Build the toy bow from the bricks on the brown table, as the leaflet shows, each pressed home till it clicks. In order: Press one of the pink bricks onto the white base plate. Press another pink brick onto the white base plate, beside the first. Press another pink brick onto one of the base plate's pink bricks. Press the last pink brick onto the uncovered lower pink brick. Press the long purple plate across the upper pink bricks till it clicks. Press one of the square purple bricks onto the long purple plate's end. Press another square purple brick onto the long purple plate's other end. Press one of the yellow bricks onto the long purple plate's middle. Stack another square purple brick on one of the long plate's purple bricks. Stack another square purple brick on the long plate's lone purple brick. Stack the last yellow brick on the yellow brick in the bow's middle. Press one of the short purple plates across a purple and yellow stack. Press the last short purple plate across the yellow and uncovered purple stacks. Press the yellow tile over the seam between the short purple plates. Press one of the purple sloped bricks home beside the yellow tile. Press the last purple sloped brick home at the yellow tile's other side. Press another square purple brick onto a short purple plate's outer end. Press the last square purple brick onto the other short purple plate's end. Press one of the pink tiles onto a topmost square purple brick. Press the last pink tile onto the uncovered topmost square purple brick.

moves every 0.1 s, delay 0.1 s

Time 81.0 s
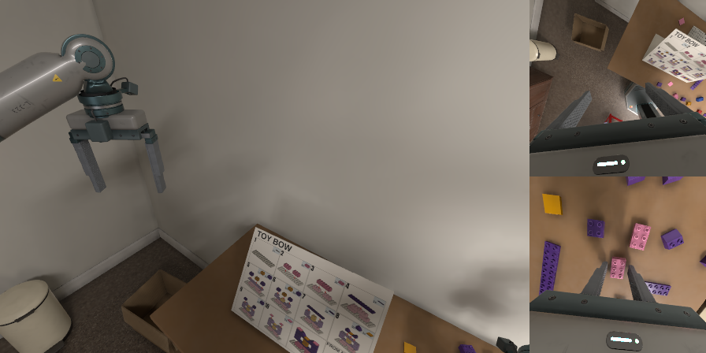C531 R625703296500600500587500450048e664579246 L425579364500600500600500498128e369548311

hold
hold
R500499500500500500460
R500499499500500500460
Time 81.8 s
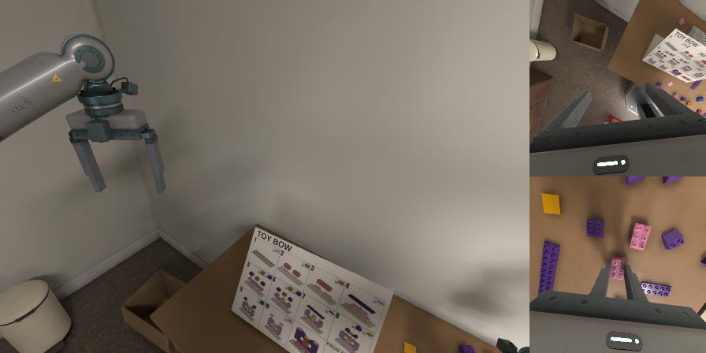C531 R625703296500600500587500450031e664579246 L425579364500600500600500498128e369548311

R499474501499501500500
R497469512499507500500
R494471525499514500500
R490478542499522501500
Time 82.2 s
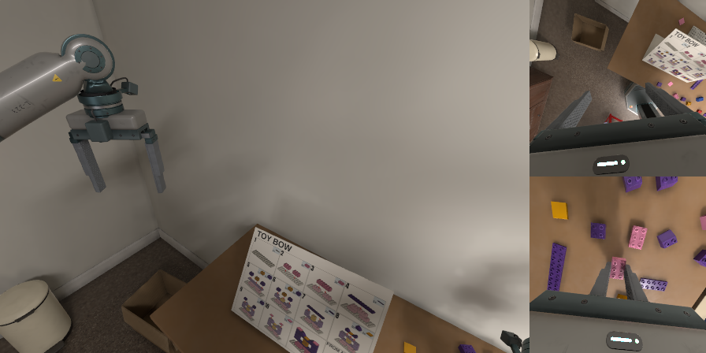C531 R625696299500600500585500447030e665577244 L425579364500600500600500498128e369548311

R487484556499529501500
R483489567499535501500
R480493574500539500500
R476495579500542500500e475521562
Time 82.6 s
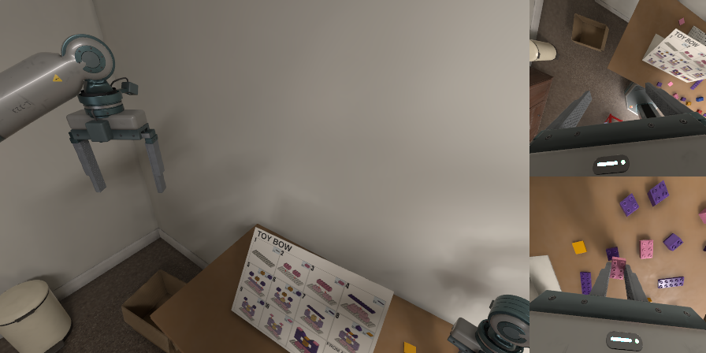C531 R621691317498600498563500422030e662580254 L425579364500600500600500498128e369548311

R473497582501544500500e470521565
R469498584501545500500e464521567
R465500582501545500500e459522566
R460501578501545500500
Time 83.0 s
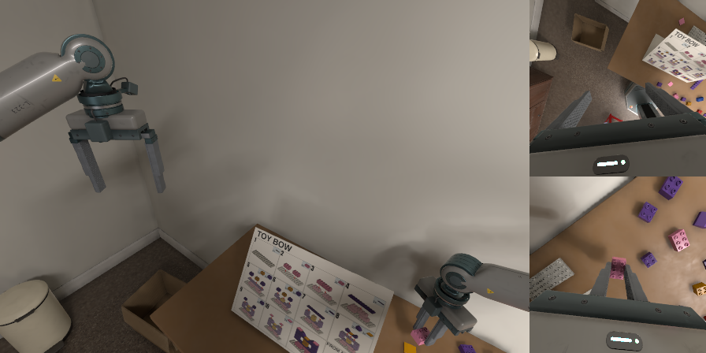C531 R612691344497600499517499401030e653587274 L425579364500600500600500498128e369548311

R456501574501543499500
R453502567501541498500
R453504560501537498500
R456507551501533498500
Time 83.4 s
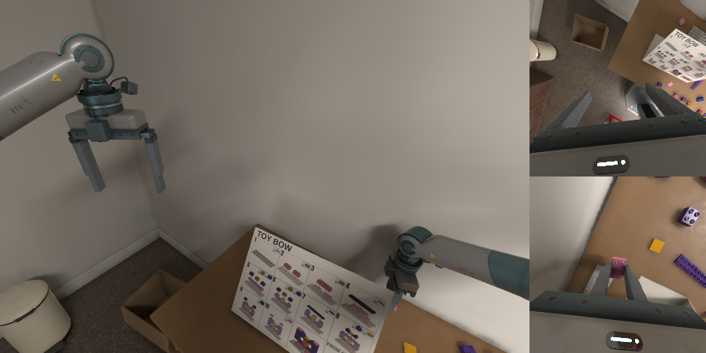C531 R598692369498600500468499405030e638594294 L425579363500600500600500498128e369548310

R460509544501528498500
R468509533501522499500
R476509523501516499500
R487510512
